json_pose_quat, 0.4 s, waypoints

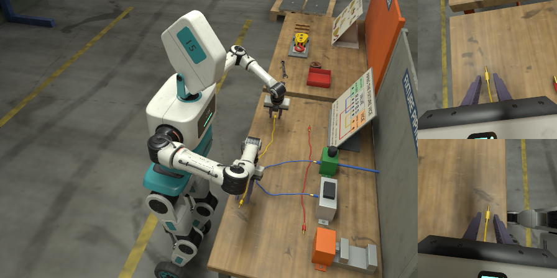R 344 -109 23, -2 -38 -93, -100 5 0, 36. L 355 513 23, -4 39 -92, 100 9 -1, 36. Base. Camera 560 -1088 1270, -26 70 -67, 94 34 -1
{"right": {"position": [0.344, -0.109, 0.023], "rotation": [0.138, 0.676, -0.712, 0.134], "gripper": 0.036}, "left": {"position": [0.355, 0.513, 0.023], "rotation": [0.148, -0.662, -0.723, -0.132], "gripper": 0.036}, "base": [0.000, 0.000, 0.000]}

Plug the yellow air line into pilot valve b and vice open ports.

{"right": {"position": [0.344, -0.113, 0.014]}, "left": {"position": [0.355, 0.518, 0.014], "rotation": [0.147, -0.662, -0.723, -0.133]}}
